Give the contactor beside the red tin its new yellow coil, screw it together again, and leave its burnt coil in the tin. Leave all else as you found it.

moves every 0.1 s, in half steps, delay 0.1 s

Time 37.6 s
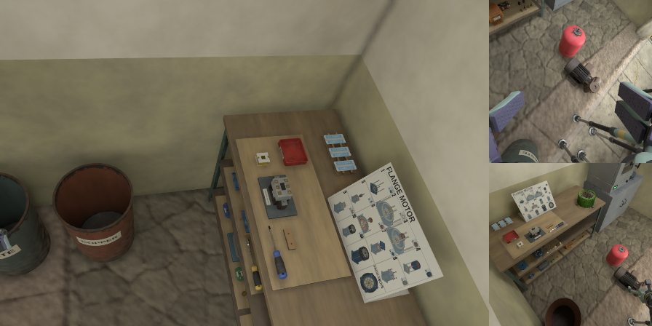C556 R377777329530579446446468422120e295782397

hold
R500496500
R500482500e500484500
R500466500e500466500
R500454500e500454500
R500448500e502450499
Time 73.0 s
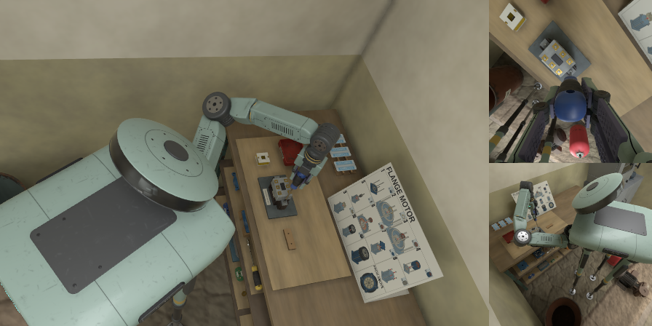C556 R598773415500600500579500439031e525744456

R504498494500618500500e504498498
R501498493500618500500e504498498
R499500494500620500500e504502500
R499500494500618500500e505506502
R498500494500618500500e502502499
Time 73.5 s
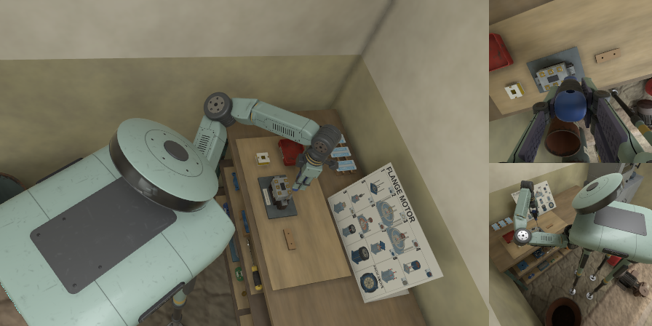C556 R599772414500600501480501402031e526744456

R496500495500618500500e497496499
R494500496500620500500e498500501
R494500496501618502500e498502501
R493500499501618502500e496498500
R493498499501620502500e496500502
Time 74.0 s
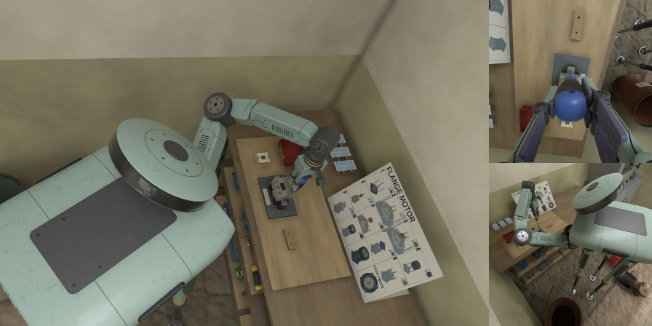C556 R598773412500600501403500474031e526744456

R494498501498618501500e494500502
R494500502498618501500e492498501
R495502504500620500500e489496500
R495504504500610500500e497508503
R497508503500570500500e497508503
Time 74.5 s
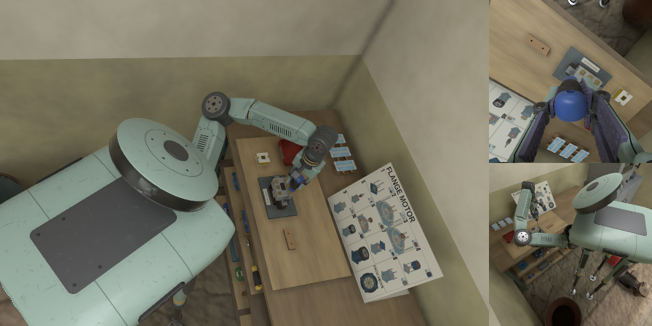C556 R596773413500600500434500575031e524744456

R501510502500518500500e491494499
R501508497500454500500e483468490
R502504495502406499500e477450482
R505504496500386500500e481458482
R506504498500380500500e495480489
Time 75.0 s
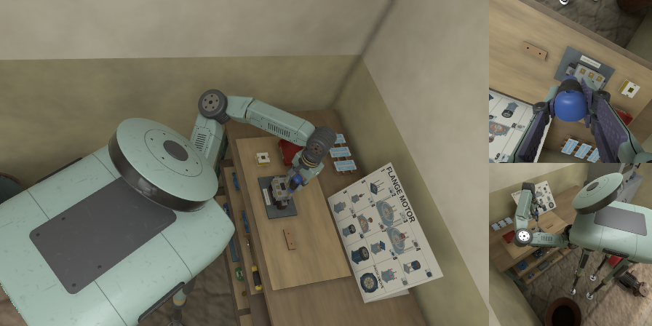C556 R596774413501600500431500572031e520739455

R508504499500378500500e505494496
R507504501500378500500e508502499
R508504503500378500500e504500500
R506504504500382500500e504502500
R506504504500378500500e503502501
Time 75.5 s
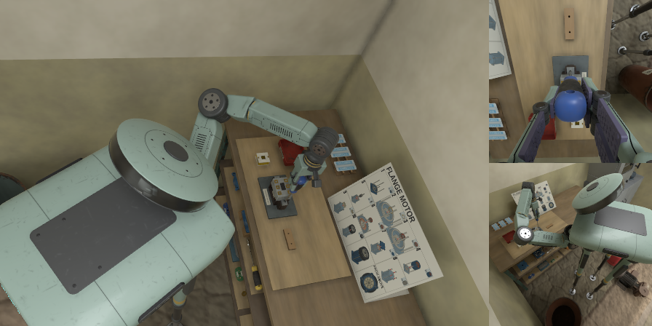C556 R598774412500600500404500470031e520736453

R504504505502378499500e503504501
R502504506502380499500e501504502
R501504508500380500500e496498500
R501504508500378500500e496500502
R499504507500380500500e497504503
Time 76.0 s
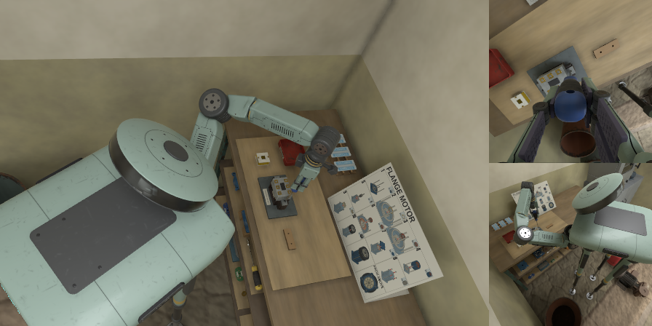C556 R599774414500600500485500401031e521736453

R499504507500378500500e494498501
R496504506500380500500e491498499
R495504504502378499500e494504502
R495504504502380499500e494500501
R494504502500380500500e491496499
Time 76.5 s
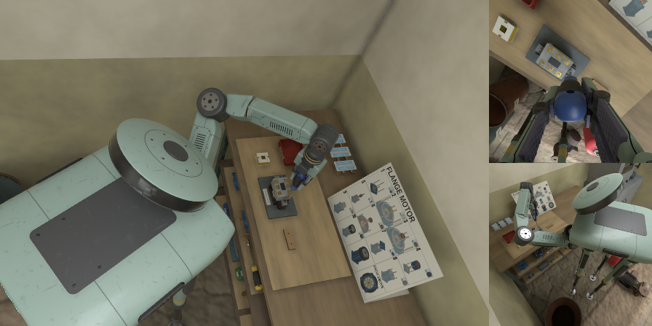C556 R598774415500600500582500443031e519736453

R494504502500382500500e488490497
R494504501500382500500e491496499
R495504498502388499500e489486494
R497504499502428499500
R498504501500474500500
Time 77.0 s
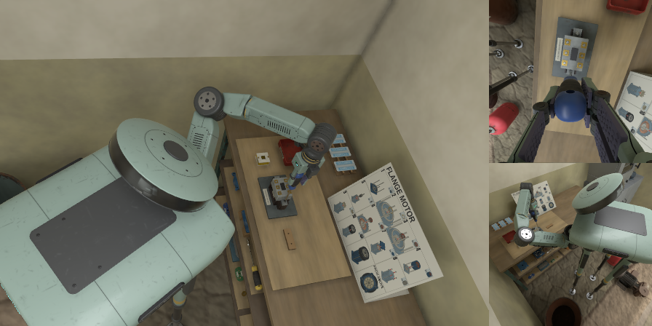C556 R596774415500600500588500547031e516734452

hold
hold
R502496499
R502490499503508501500
R503490501503548501500
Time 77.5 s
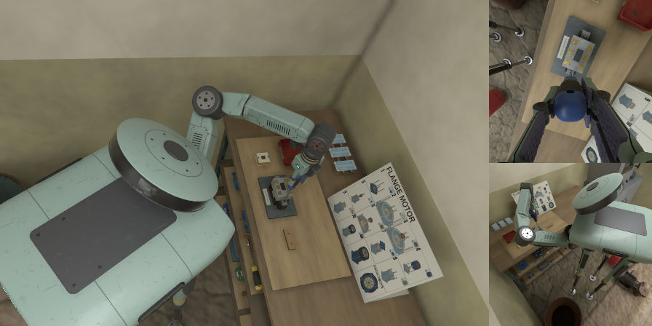C556 R596774415500600500583500556031e516732452

R505496502500592500500
R507500501498614501500e537560526
R506500499500618500500
R506500498500620500500e524530510
R506500498501618502500e508502499
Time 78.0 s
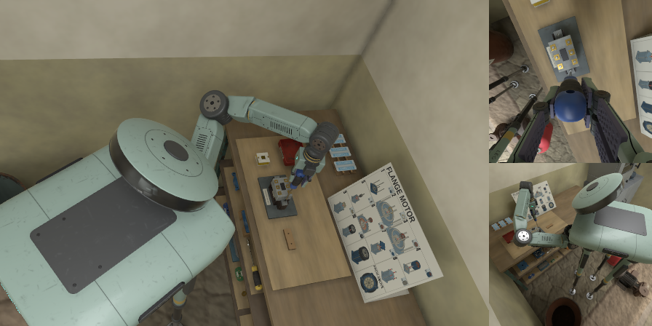C556 R598772416500600500598500479031e523743456

R505500496500620500500e508502499
R504500494500620500500e506502499
R502500495500618500500e506502499
R502498495500616500500e506504499
R501498493500618500500e502498499
